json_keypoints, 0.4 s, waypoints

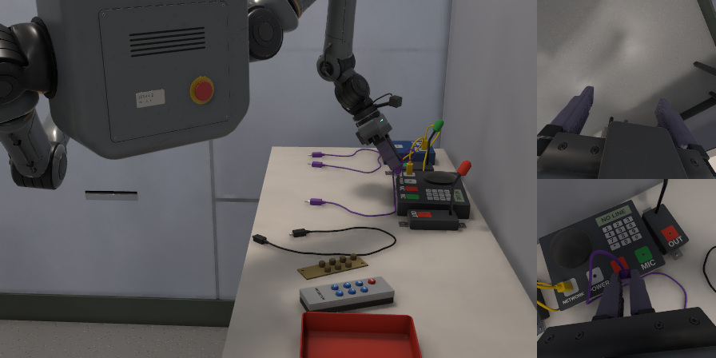R 25 -665 888, -52 -24 -82, -50 86 6, 15. L 532 -55 900, 0 0 -100, 0 -100 0, 94. Base. Camera -1034 486 1416, 76 -55 -35, -59 -81 -1
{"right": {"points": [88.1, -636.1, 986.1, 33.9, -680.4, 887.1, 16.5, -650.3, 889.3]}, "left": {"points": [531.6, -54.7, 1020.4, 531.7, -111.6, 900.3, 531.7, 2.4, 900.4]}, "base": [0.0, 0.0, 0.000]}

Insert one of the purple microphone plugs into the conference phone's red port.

{"right": {"points": [79.0, -642.9, 955.3, 11.5, -698.8, 872.2, -2.6, -674.7, 872.2]}, "left": {"points": [531.6, -54.6, 1020.3, 531.6, -111.6, 900.3, 531.6, 2.4, 900.3]}}
